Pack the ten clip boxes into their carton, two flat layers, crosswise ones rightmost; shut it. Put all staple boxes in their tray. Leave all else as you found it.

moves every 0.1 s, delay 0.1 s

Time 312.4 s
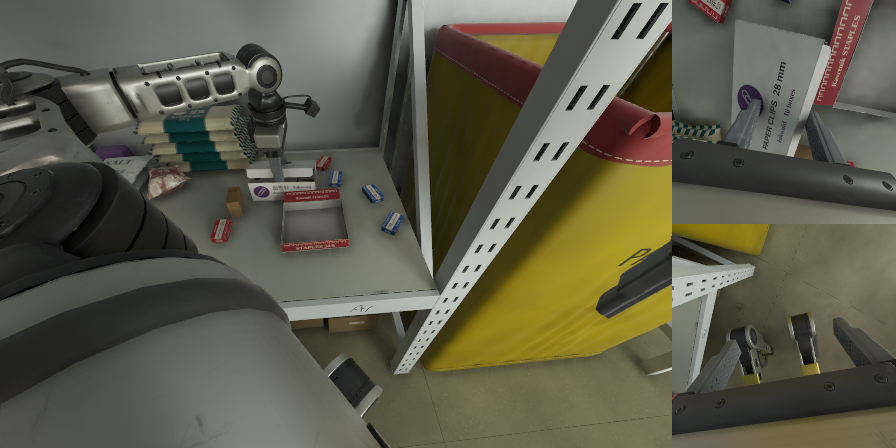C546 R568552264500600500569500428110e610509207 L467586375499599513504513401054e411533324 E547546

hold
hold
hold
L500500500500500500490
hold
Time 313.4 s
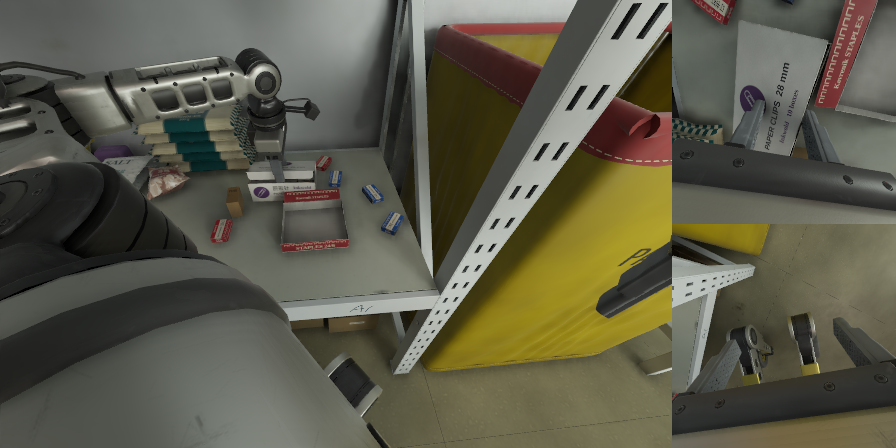C546 R568552264500600500569500428110e610509207 L467587375500599516504516401045e410533323 E547546

L499503500496500500500
L499503498497500500500
L500503497497500500500
L500502496497500500500
hold
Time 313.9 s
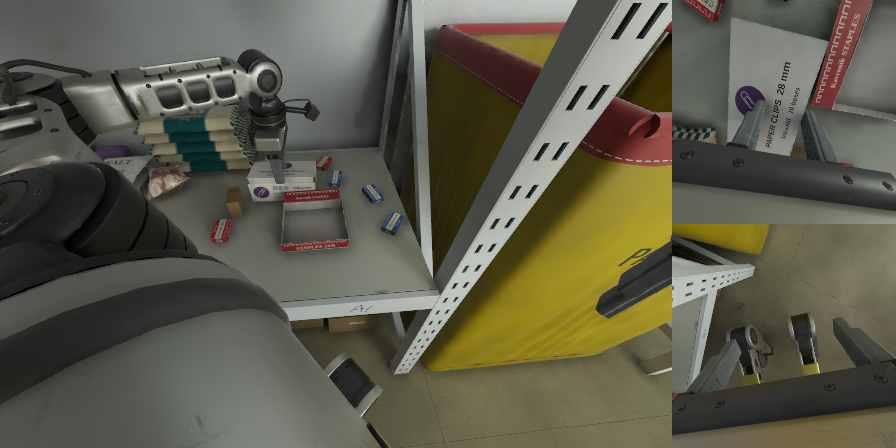C546 R568552264500600500569500428110e610509207 L467588375500600510504510401041e411533324 E547546

L500500500499500500500
hold
hold
hold
L500499493497500500500
L500498486494500500500
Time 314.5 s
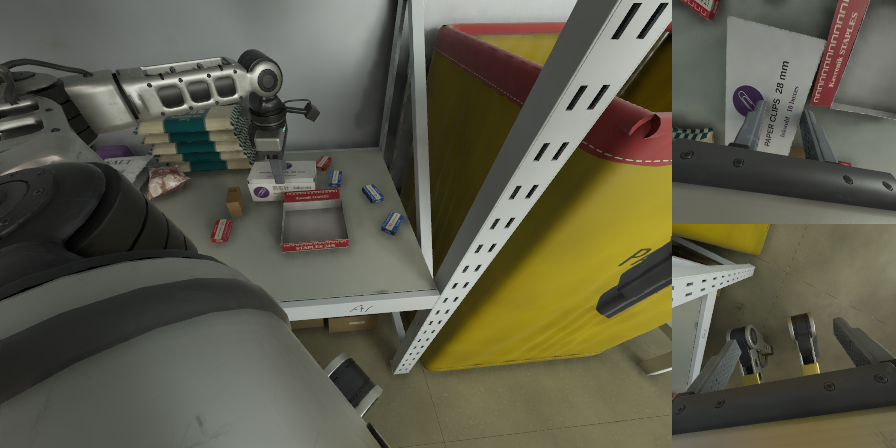C546 R568552264500600500569500428110e610509207 L467588374500600509504508400040e411533324 E547546

L500500484494500500500
L501502485496500500500
L501505490
L500505496499500500500
L500504499
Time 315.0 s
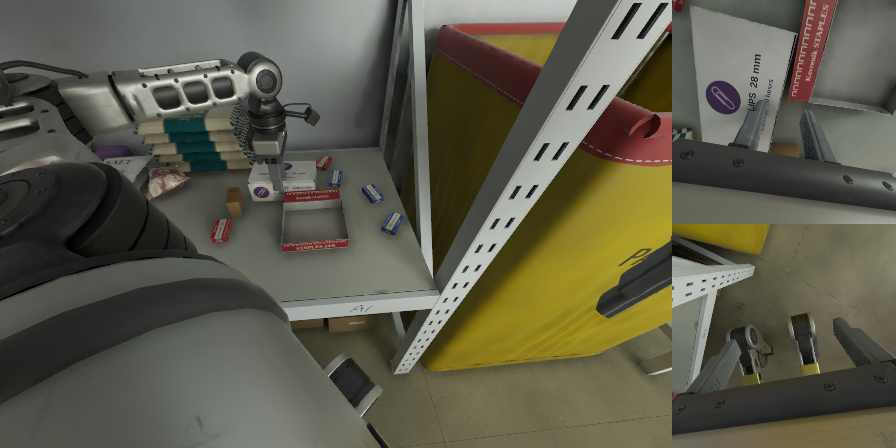C546 R568552264500600500569500428110e610509207 L467589367500600501504501400041e410533323 E547546

hold
hold
L496493497499495500500
L493484494499490500500
L491485492500486500500e493505491
L489493491500483500500e491506489
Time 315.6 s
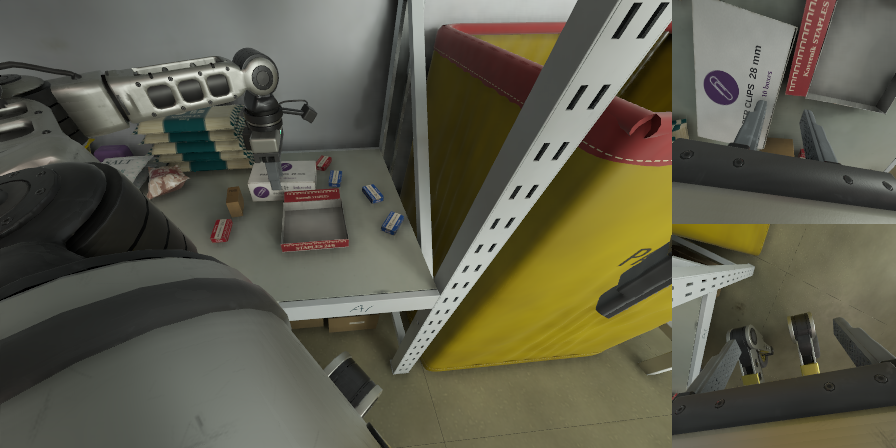C546 R568552264500600500569500428110e610509207 L466586366500600500511500401040e409533322 E547546

L488499491500481500500e490505488
L488501490500481500500e491505488
L488503490499481500500
L488503490500481500500
L488503490500481500500
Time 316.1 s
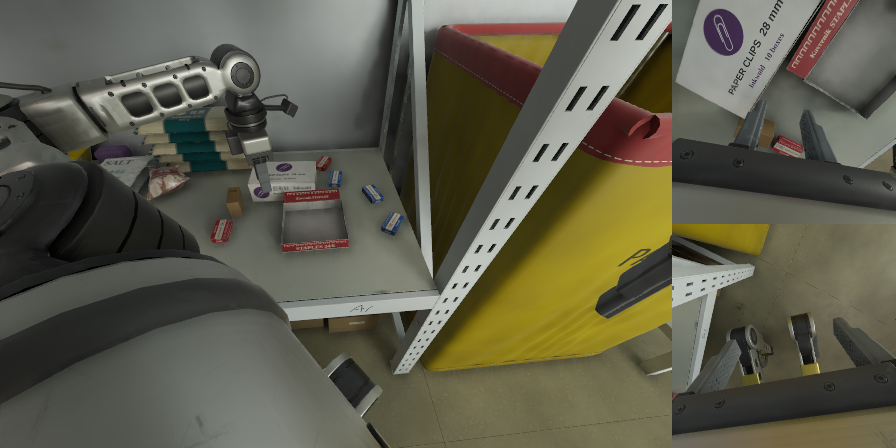C546 R568552264500600500569500428110e610509207 L460585361500600500544500410040e404536315 E547546

L488503490500482500503
L488503490500482500500
L489503490500481500500
L488502490499481500500e493505487
L488502490499482500500e493507486
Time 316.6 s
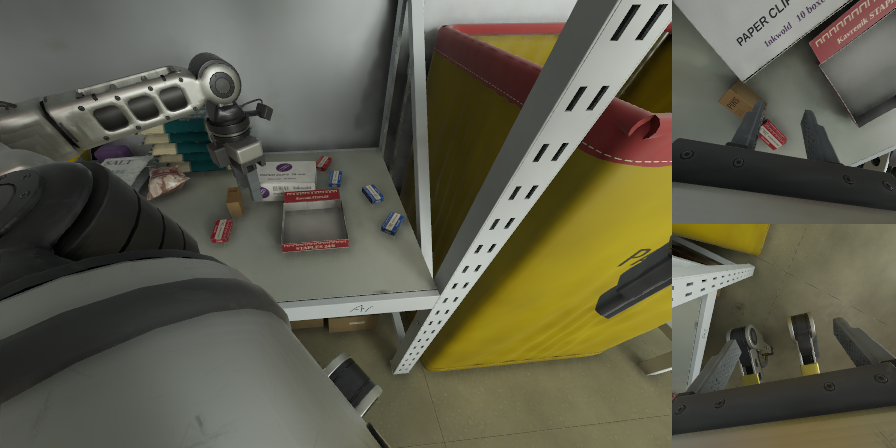C546 R568552264500600500569500428110e610509207 L453586355500600501573500432043e399538308 E547546

L488503490500482500500e493508484
L488503490500481500500
L488503490500481500500
L489503490500482500500
L488503490500482500500
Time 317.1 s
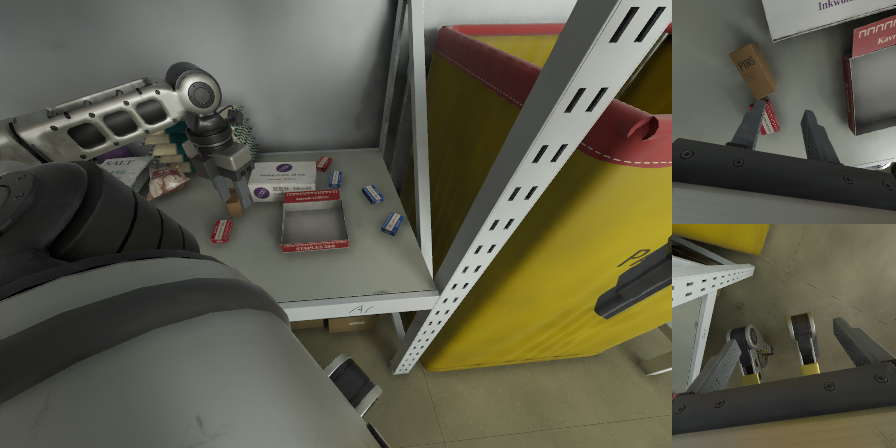C546 R568552264500600500569500428110e610509207 L447588349500600500592500462043e395541299 E547546

L488503490500481500503
L488502490500481500500
L488502490499482500500e497506486
L489502491499484500500
L492502493500486500500
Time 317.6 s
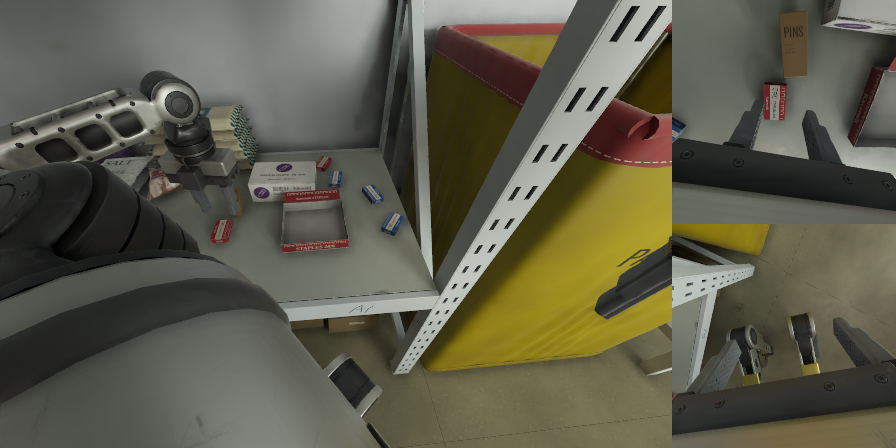C546 R568552264500600500569500428110e610509207 L440589344500600500600500496046e392543290 E547546

L495501496
L498501499500498500500
hold
hold
L501511499
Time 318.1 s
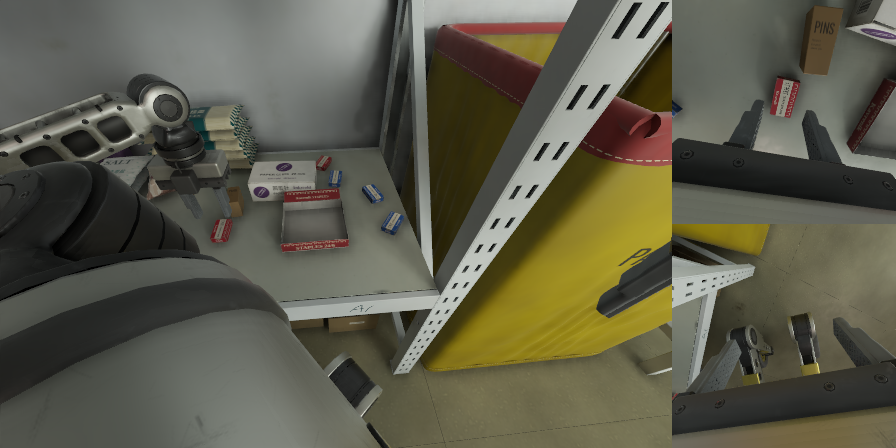C546 R568552264500600500569500428110e610509207 L438590342500600500600500509046e392543287 E547546

L501521499
L500525499e500504497
L500523500
L500517500
L500510500
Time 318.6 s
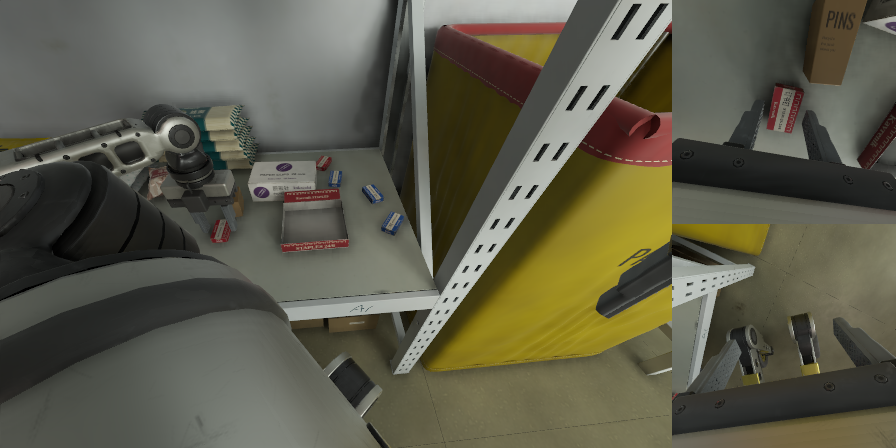C546 R568552264500600500569500428110e610509207 L438600342500600500600500509046e392544286 E547546

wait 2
L500500500
hold
L500500500500500500494
hold
L500500500500500500494
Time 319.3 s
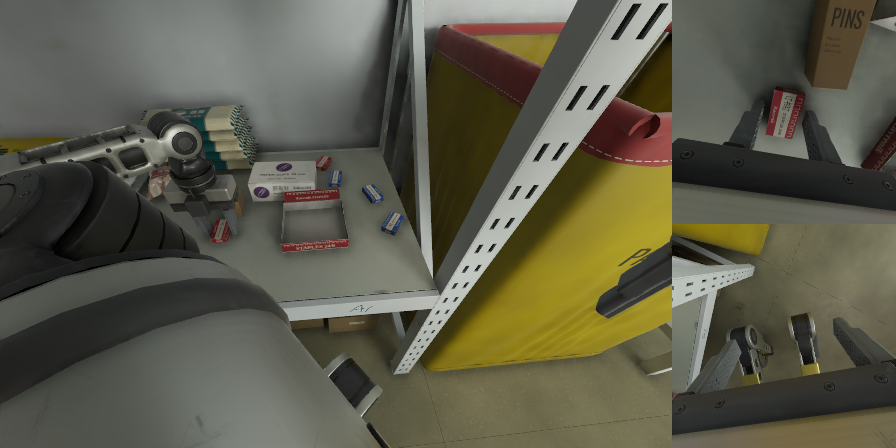C546 R568552264500600500569500428110e610509207 L438602342500600500600500509043e392544286 E547546

L501500500500500500494
L501500500500500500494
L500500500500500500494
hold
hold
hold
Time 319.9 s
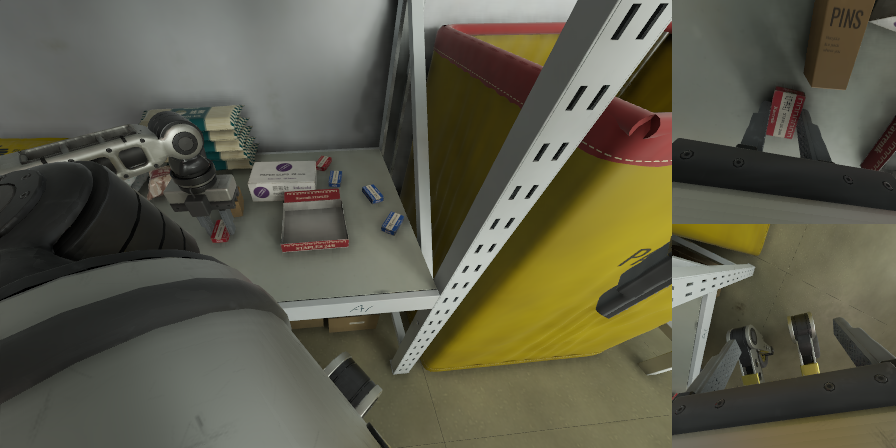C546 R568552264500600500569500428110e610509207 L438602342500600500600500509031e392544286 E547546

hold
L507484501
L516471503
L531474507e508498530
L546485510500499500500e515497545
L553493511
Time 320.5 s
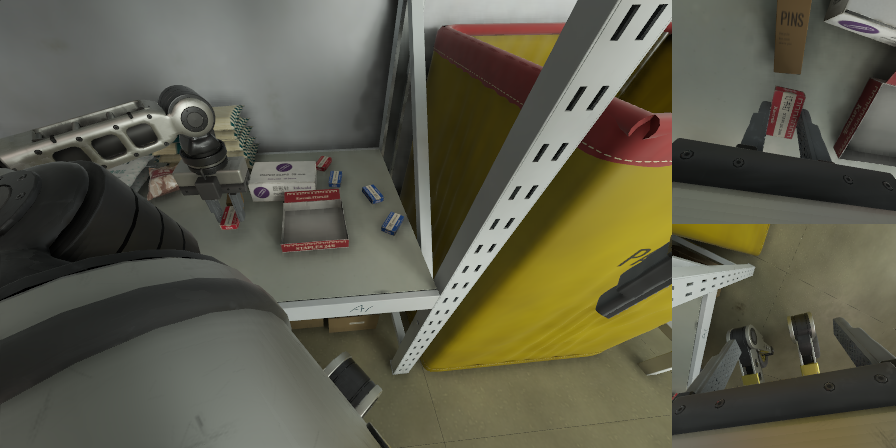C546 R568552264500600500569500428110e610509207 L448593344500600500600500509031e393543293 E547546

L554498510
L554499510
L554499511500499500500
L554499511
L553499510
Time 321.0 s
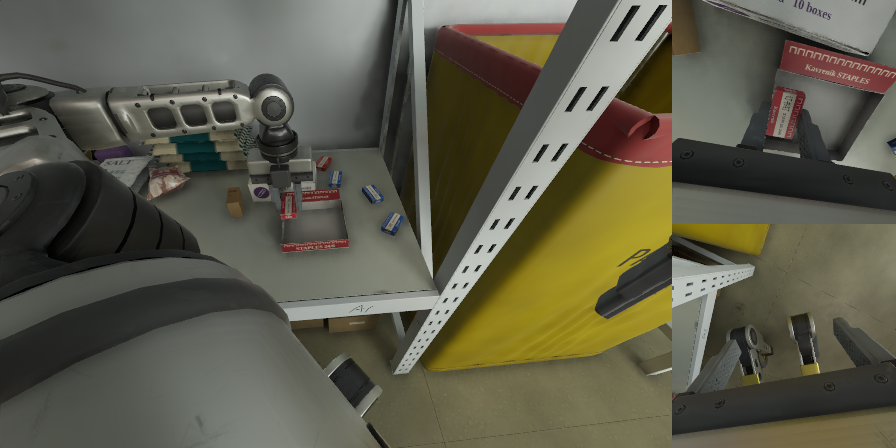C546 R568552264500600500569500428110e610509207 L478592350499600500599501511031e408535321 E547546

L544499509
L533499507
L517500504
L505500501
hold
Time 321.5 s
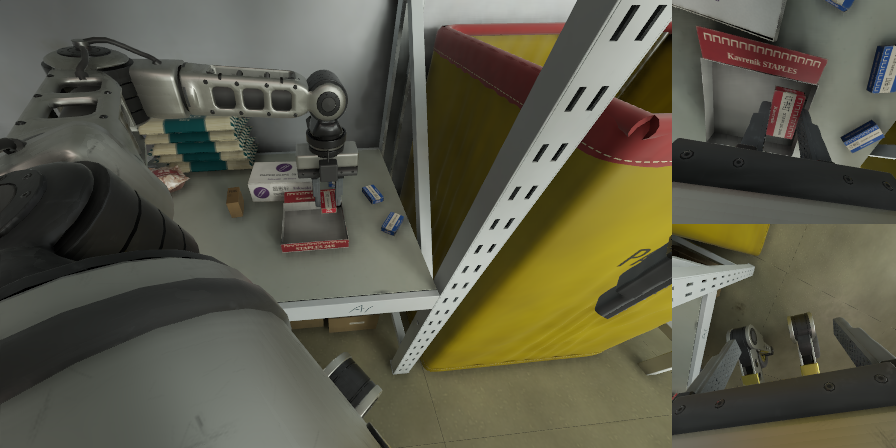C546 R568552264500600500569500428110e610509207 L495592353500600500599500511031e426529336 E547546

hold
hold
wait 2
L499500501
hold
hold
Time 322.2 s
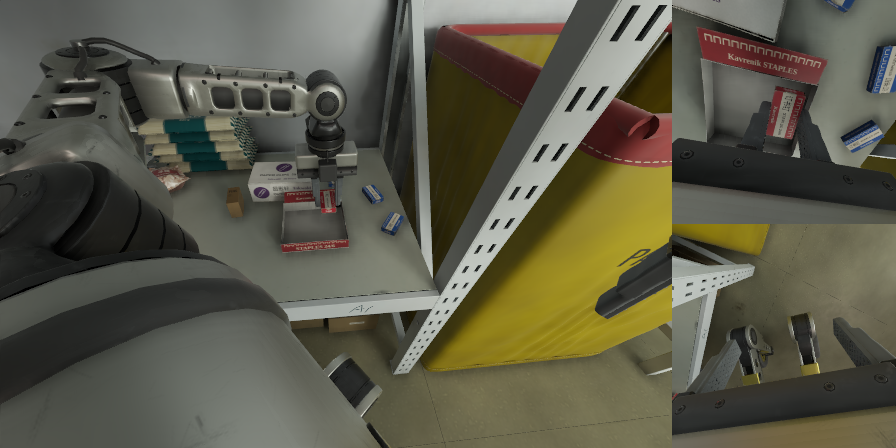C546 R568552264500600500569500428110e610509207 L495591354500600500599500511031e425529335 E547546

hold
L501507500
L502515500500499500500
L502520501
L501519502
L500515502
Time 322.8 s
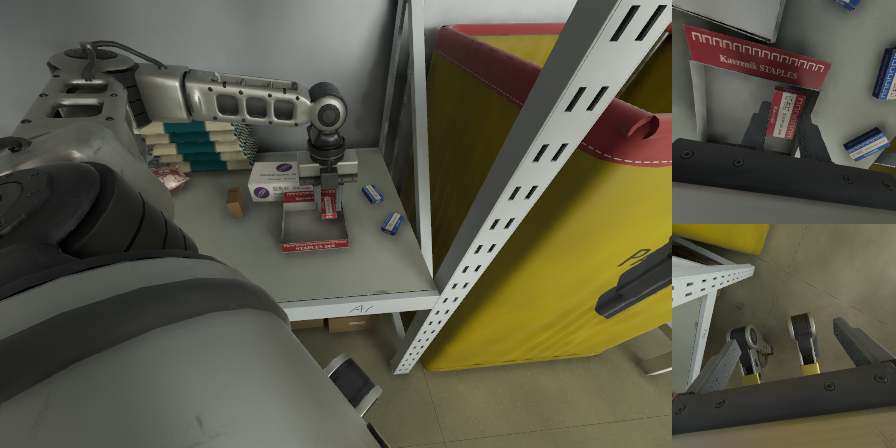C546 R568552264500600500569500428110e610509207 L495597354500600500599500512031e427530336 E547546

L500510502
L500505501
hold
hold
L500500500500500500503
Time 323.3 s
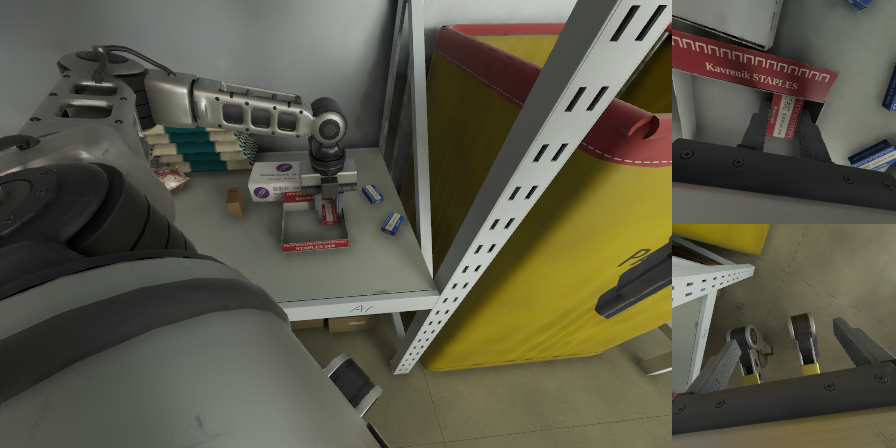C546 R568552264500600500569500428110e610509207 L495602355500600500599500512031e428530337 E547546

hold
hold
hold
L500486500
L501472500500499500500
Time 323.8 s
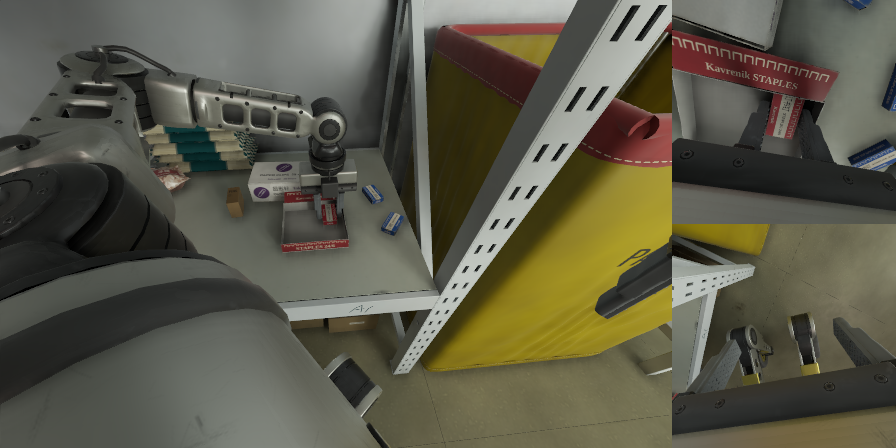C546 R568552264500600500569500428110e610509207 L495601355500600500599500512034e428530337 E547546

L508465498500494500500e503491501
L516466497500488500504e511488505
L522476496500484500500e518487508
L524488495500482500506e521491509
L525495495500482500500
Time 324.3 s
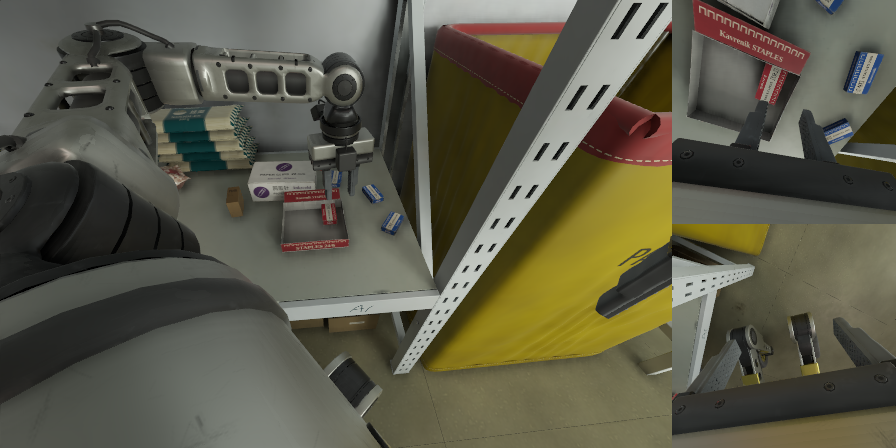C546 R568552264500600500569500428110e610509207 L503585353500600500595500531045e431525338 E547546

L525499495500481500505
L525500496500481500500
L525500495500482500505
L525500495500482500500
L525501495500481499511
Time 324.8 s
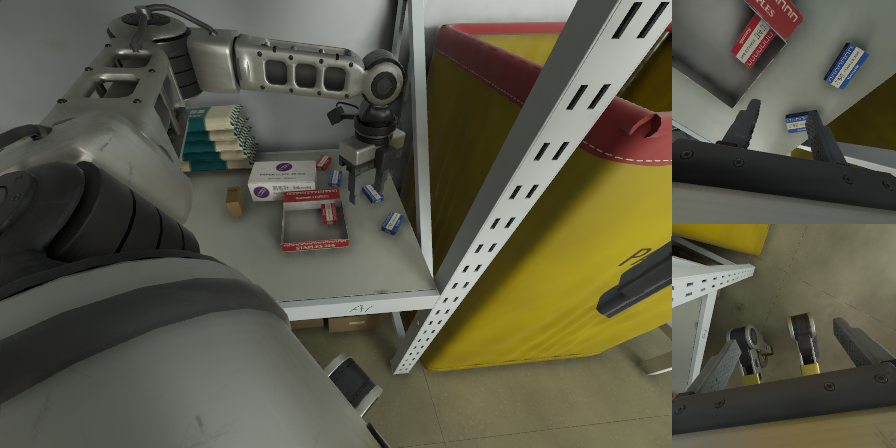C546 R568552264500600500569500428110e610509207 L517584351500600500579500561055e444522343 E547546

L524502495500481499500
L524504496500482500504
L522509496500484500500
L518514496500486500500e519501502
L510511498500492500500e511500501
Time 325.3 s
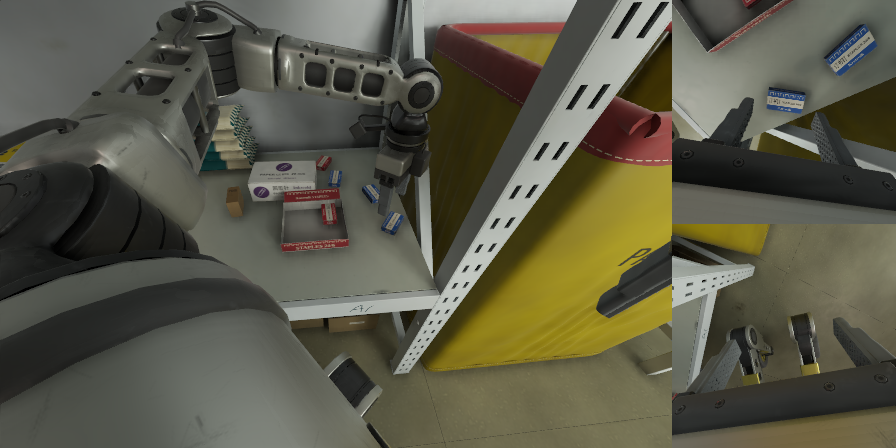C546 R568552264500600500569500428110e610509207 L529587348500600500554500584070e457521345 E547546

Le503499500
hold
hold
L500510500
L500521501
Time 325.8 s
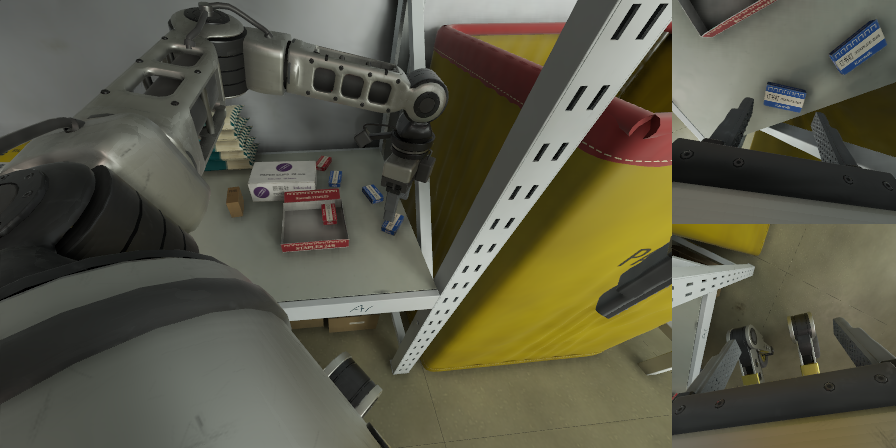C546 R568552264500600500569500428110e610509207 L531590348500600500551500586070e460521345 E547546

L500525501
L501523500
L500517500
L499511500
hold
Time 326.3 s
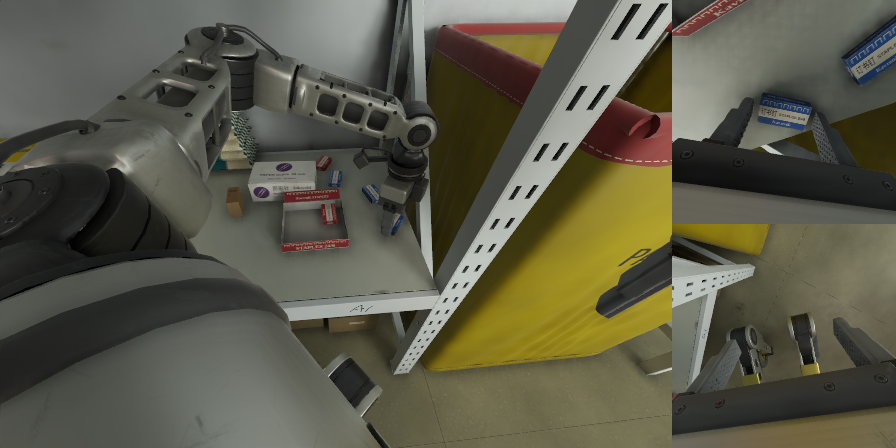C546 R568552264500600500569500428110e610509207 L531601348500600500551500586070e462526346 E547546

hold
hold
L500500500500500499494
hold
L500500500500500500494
hold
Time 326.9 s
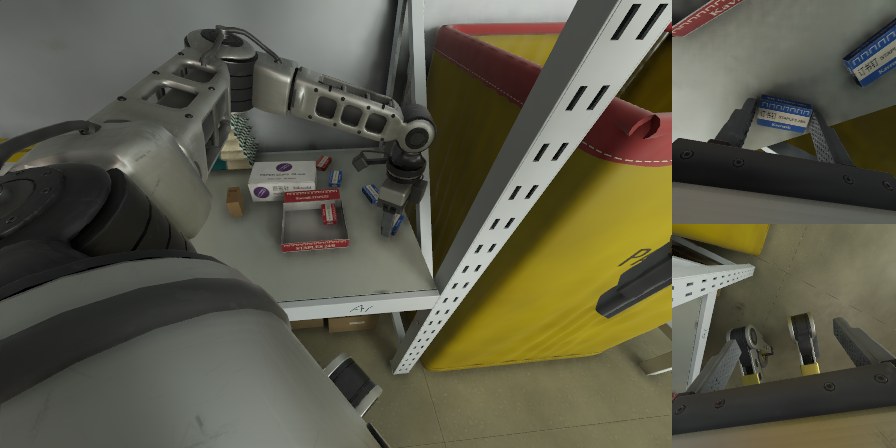C546 R568552264500600500569500428110e610509207 L531602348501600500551500586064e461527346 E547546

L500500500500500500494
hold
hold
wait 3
L493484501500504500500
L485470502500508500500e482488498
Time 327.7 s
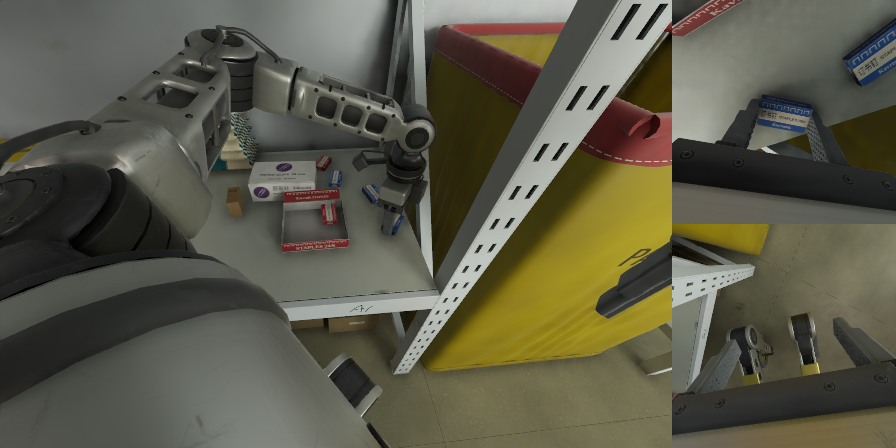C546 R568552264500600500569500428110e610509207 L531602348501600500551500586055e462527346 E547546

L475473503500513500500e472488496
L467486504500517501500
L463494505500519501500
L463498505500520500500
L463500505500520500500
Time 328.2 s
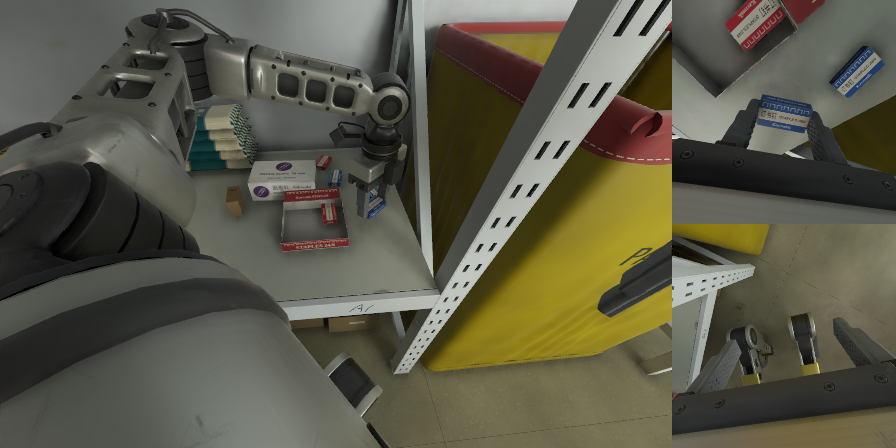C546 R568551264500600500569500428110e610509207 L517591350500600500571500570055e446523343 E547546

L464499505500519500500
L464499505500519501500
L463499505500520501500
L463499505500520501500
L464499505500519500500
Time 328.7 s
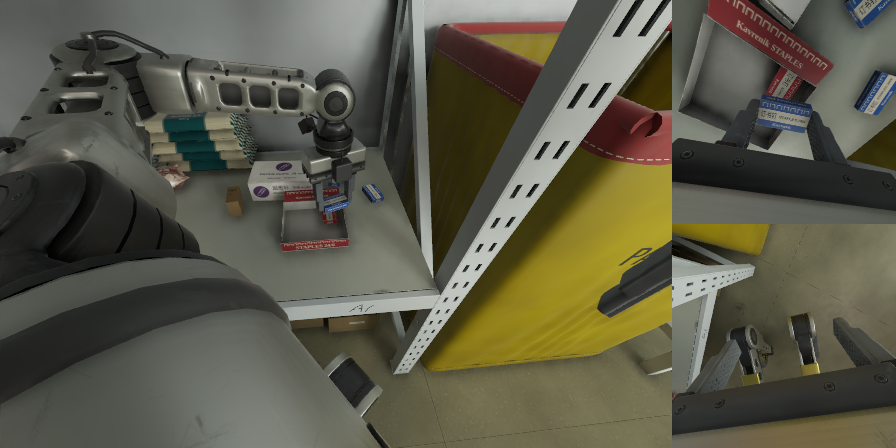C546 R568552264500600500569500428110e610509207 L496591353500600500592500539055e426528336 E547546

L467500504500517500500
L472500504500515500500
L484500502500509501500
hold
L500500500
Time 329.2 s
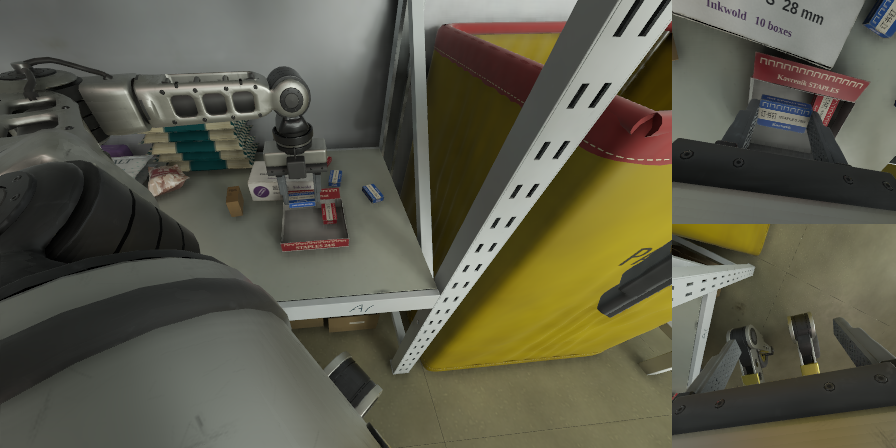C546 R568552264500600500569500428110e610509207 L481591354501600500599499512055e414532327 E547546

hold
L500501500
L500509500
L499517500
L500520501
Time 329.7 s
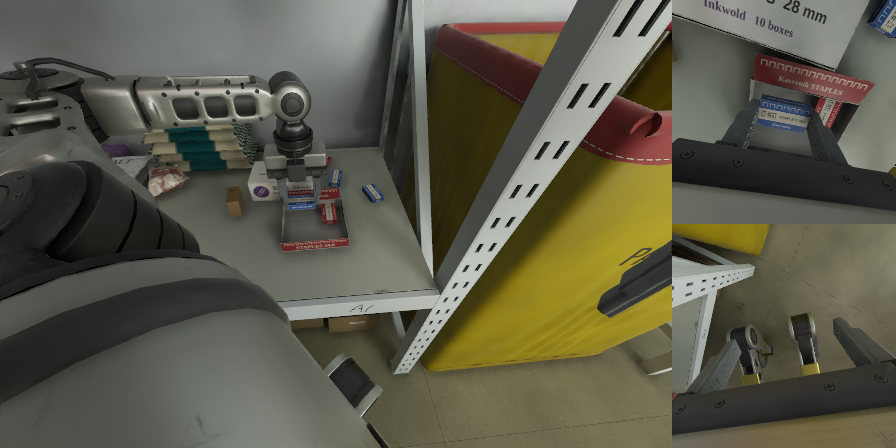C546 R568552264500600500569500428110e610509207 L481593355500600500599500512055e414532327 E547546

L500518500
L500513500
L500509500
hold
hold
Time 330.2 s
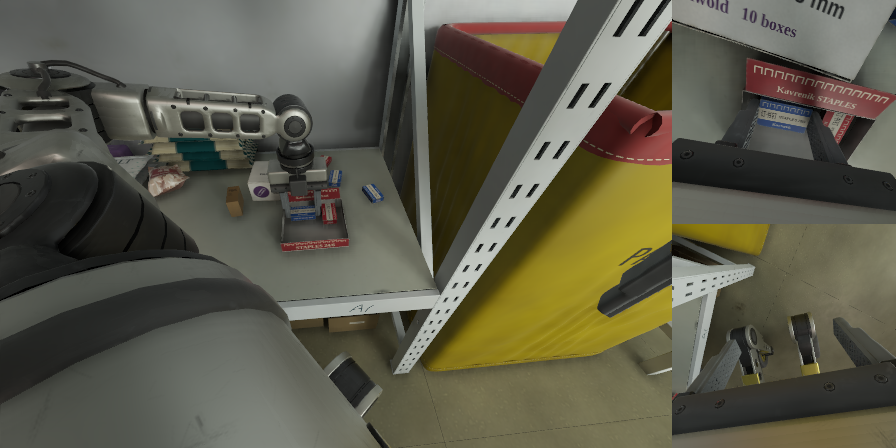C546 R568552264500600500569500428110e610509207 L481601355500600500599500512055e415533328 E547546

hold
L500500500500500500510
L500500500500500500503
hold
hold
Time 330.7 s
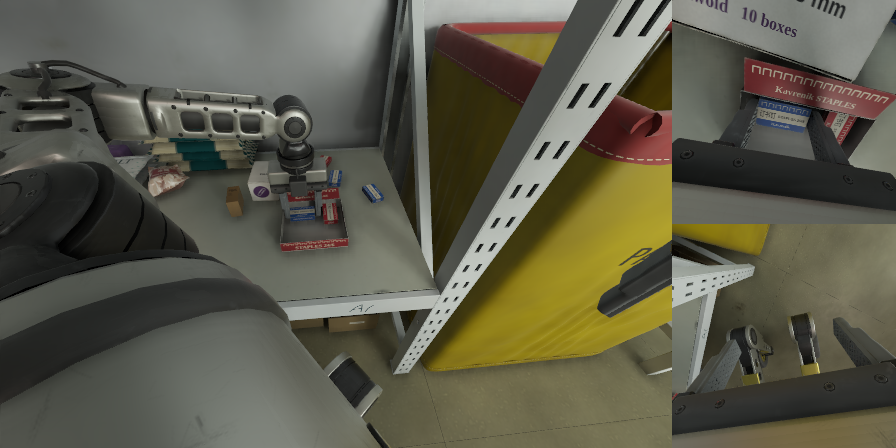C546 R568552264500600500569500428110e610509207 L481601355500600500599500512058e415533328 E547546

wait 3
L500488500
L500474501
L502463505
L506460511500502500500
L513469524500505500500
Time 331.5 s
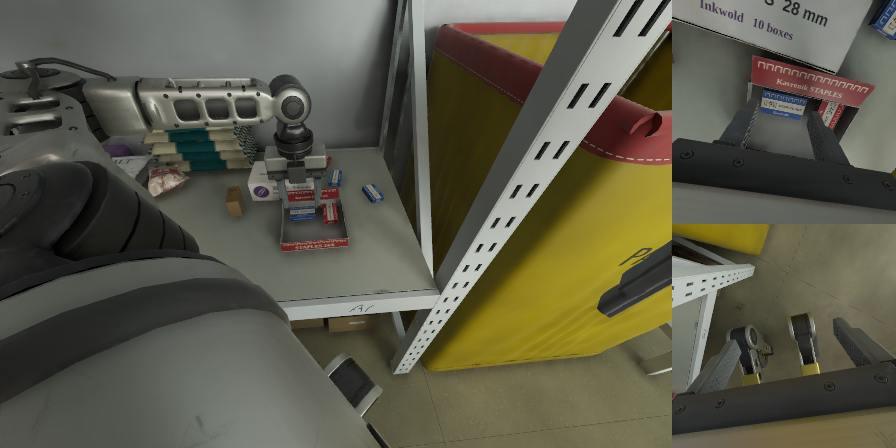C546 R568552264500600500569500428110e610509207 L481591355500600500599500512058e415532327 E547546

L519482536500506500496e527486518
L522492542500507500500e533483521
L523498545500508500490
L524503546500508500500
L523507543500508500500
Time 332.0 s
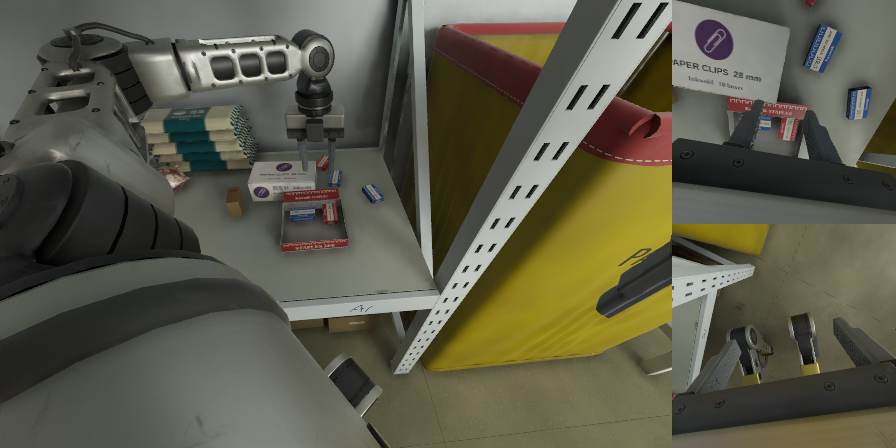C546 R568552264500600500569500428110e610509207 L492582377500600499600500499047e434524339 E547546

L517516532501506500500
L510523520501504500500
L504518510
hold
hold
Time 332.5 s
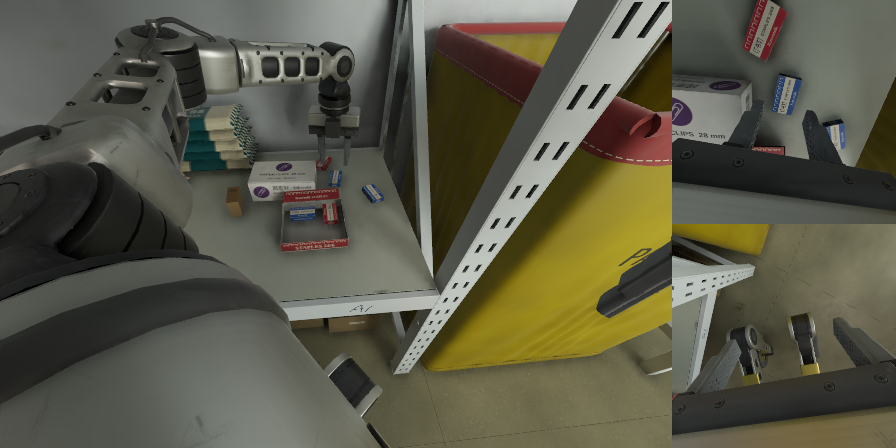C546 R568552264500600500569500428110e610509207 L498589389500600499600500491047e444525343 E547546

L500500500
L500502500
L501511500
L501520500
L501524500
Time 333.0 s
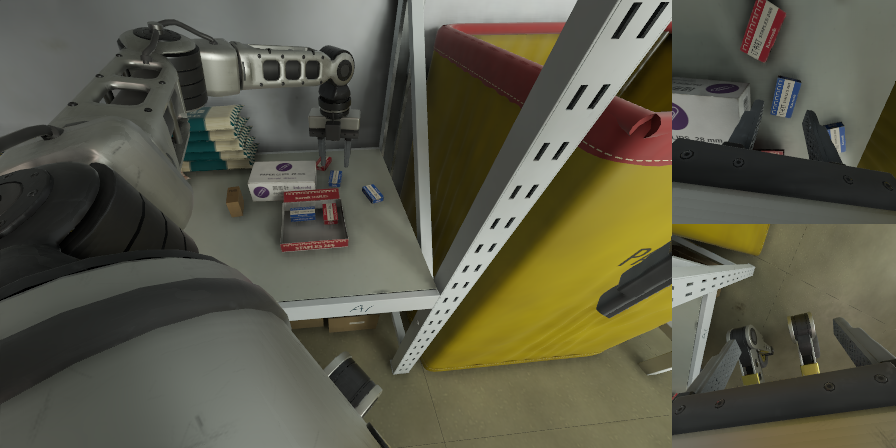C546 R568552264500600500569500428110e610509207 L499591389500600500600500491047e444526343 E547546

L500523500
L500517500
L500511500
hold
hold
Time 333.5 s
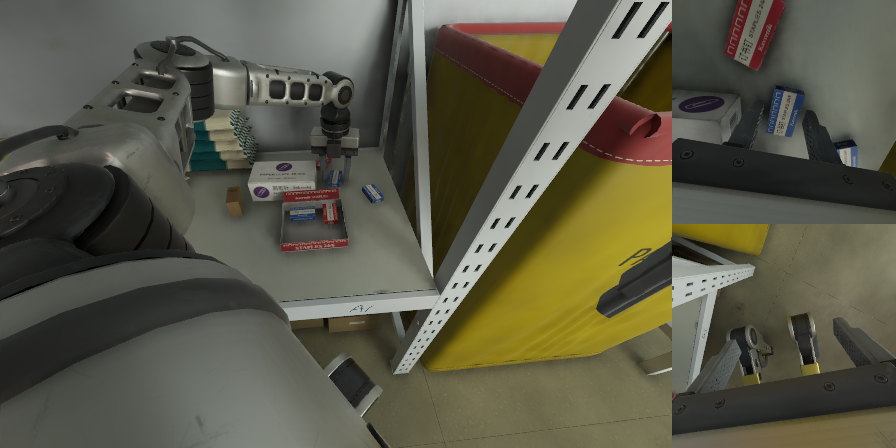C546 R568552264500600500569500428110e610509207 L499601389500600500600500491047e446529344 E547546

hold
L500500500500500500494
hold
hold
L500500500500500500494
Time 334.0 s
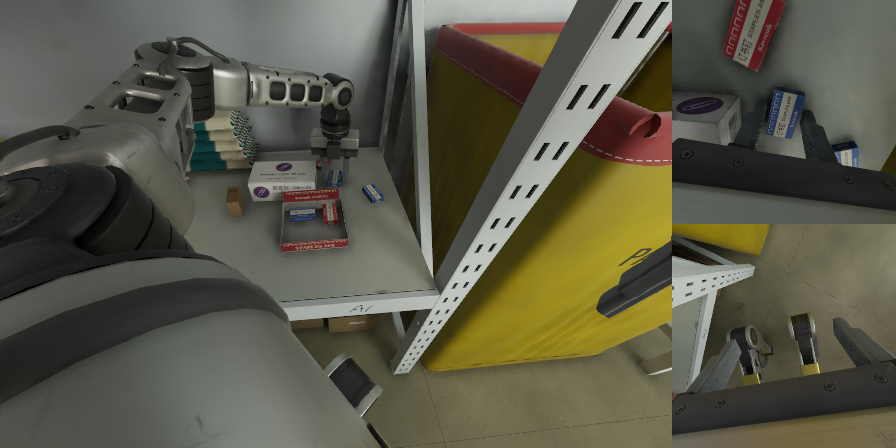C546 R568552264500600500569500428110e610509207 L499602389500600500600500491041e446529344 E547546

hold
L500500500500500500493
hold
hold
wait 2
L500486499e498492499
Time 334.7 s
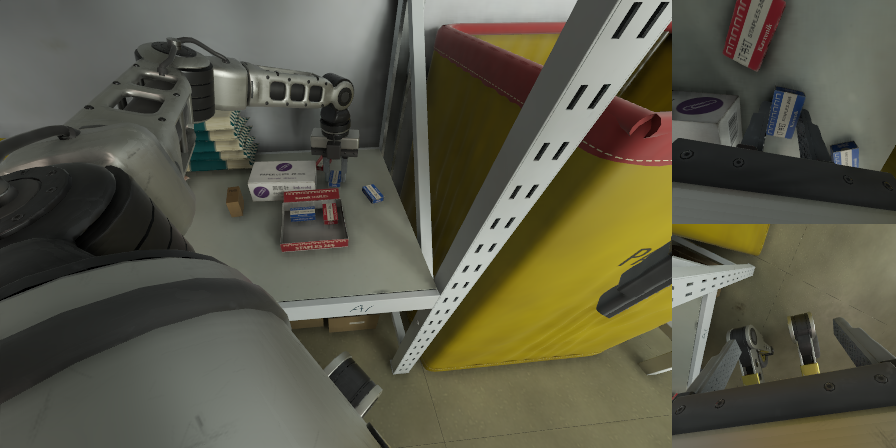C546 R568552264500600500569500428110e610509207 L499602390500600500600500491031e446529344 E547546

L500472497
L499466485500498500500
L498469471500496500500
L498479458500495500500
L498492450499494500500
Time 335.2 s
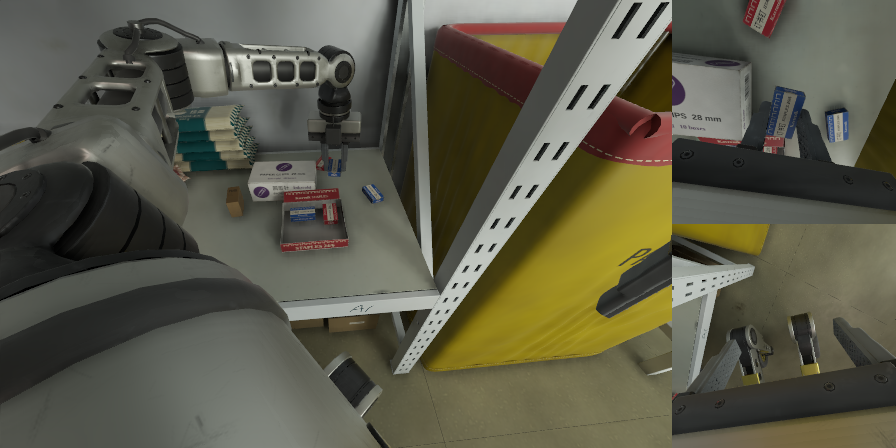C546 R568552264500600500569500428110e610509207 L499588381500600501600500495031e440525342 E547546

L498499447499493500500
L498500446499493500500
L498501446499493500500
L497502448499493500500
L498508456499495500500
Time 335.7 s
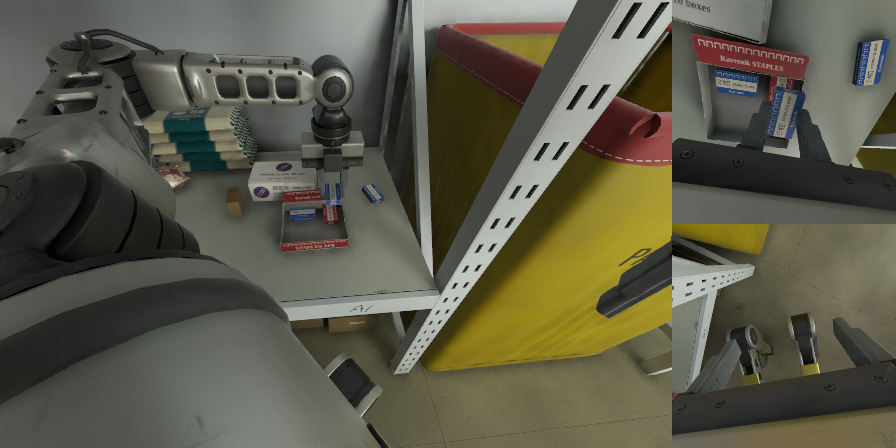C546 R568552264500600500569500428110e610509207 L498587352500600500600500507031e428527337 E547546

L499514467499496500500
L499511482
hold
L500500499500500500500
L500500500
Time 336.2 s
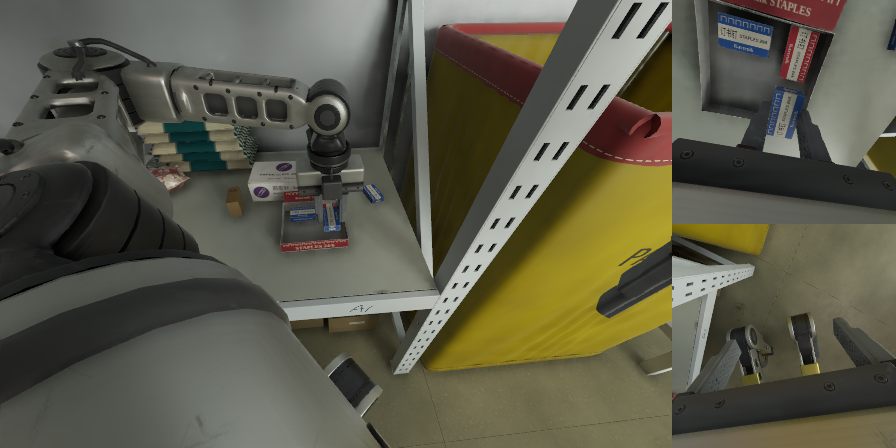C546 R568552264500600500569500428110e610509207 L497591340500600500599500512031e425529335 E547546

L500502500
L500509500
L500517499500501500500
L500520499e503500501
L500519500e504500502
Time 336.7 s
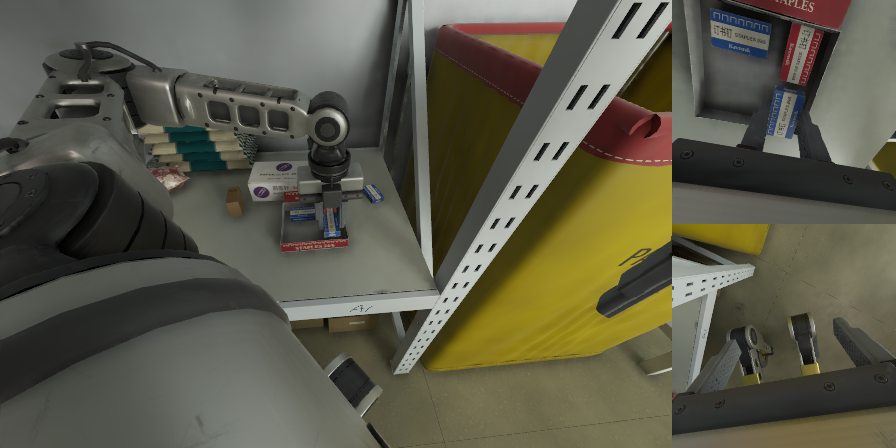C546 R568552264500600500569500428110e610509207 L497596340500600500599500511031e426529336 E547546

L500513500e503500501
L499509500
hold
L500501500
hold
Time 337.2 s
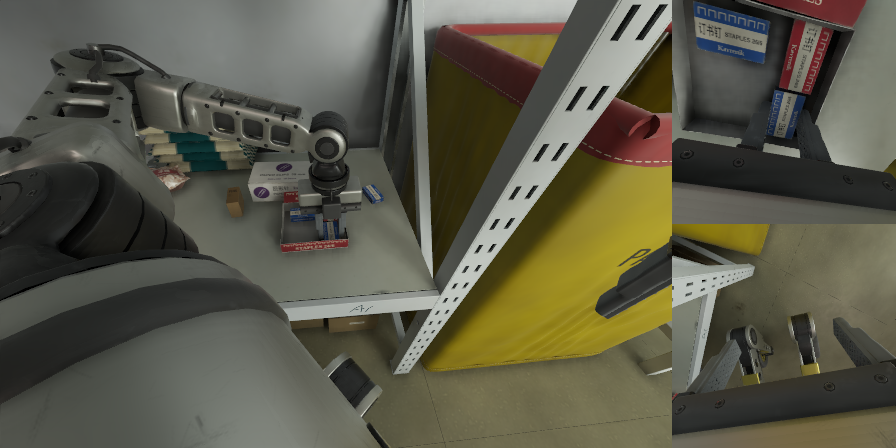C546 R568552264500600500569500428110e610509207 L497602340500600500599500511031e427530336 E547546

hold
hold
L500500500500500500510
L500500500500500500503
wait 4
L500486500500501500500
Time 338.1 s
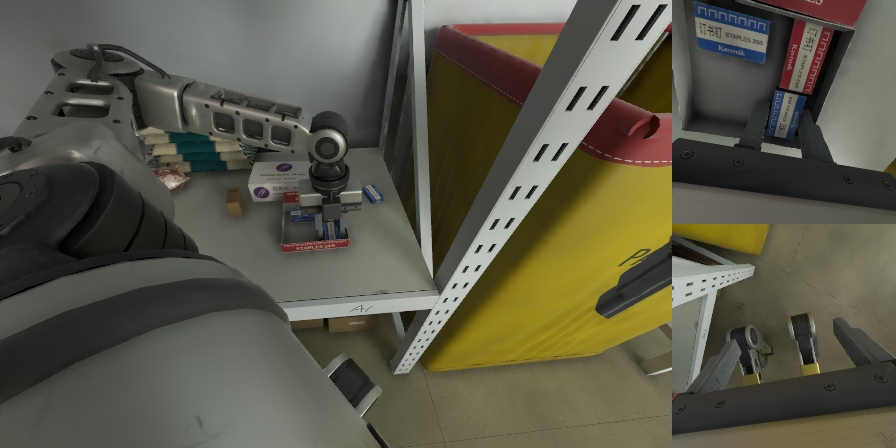C546 R568552264500600500569500428110e610509207 L497602340500600500599500511034e427530336 E547546

L501472502500502500500
L506472507500508500500
L510479513500515500504
L513488517500518501500
L514496518500519501505
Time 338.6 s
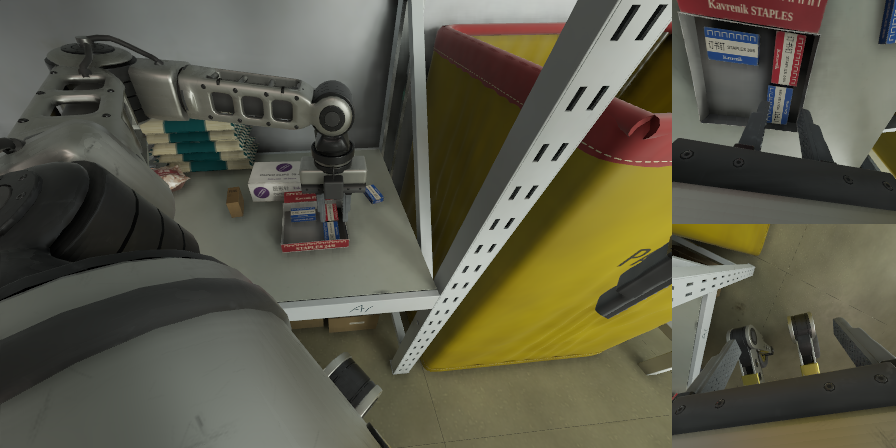C546 R568552264500600500569500428110e610509207 L499591343501600500600499499037e427528336 E547546

L513500517500519500500
L513500517500519499504
L514500518500520500500
L514501518500520500504e517494506
L513500517500519500500
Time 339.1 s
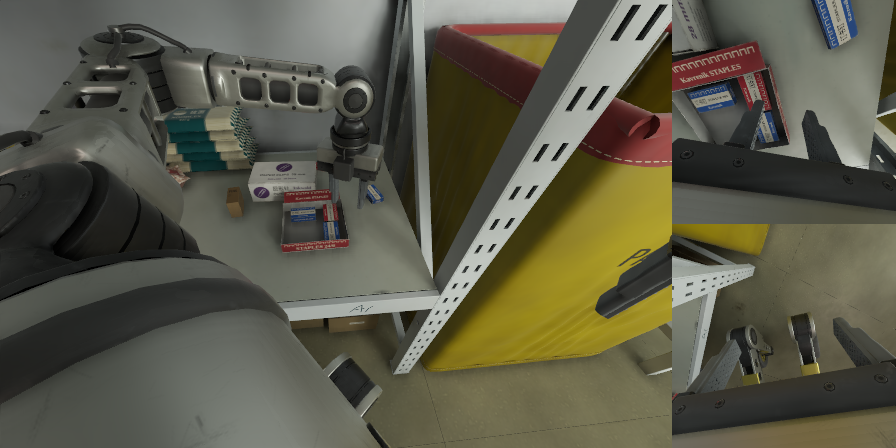C546 R568552264500600500569500428110e610509207 L507590353500600500593500463046e436526340 E547546

L513499517501519500504
L513500517501519500500
L513500518500519500505
L513500518500520500500
L514500517500520499508
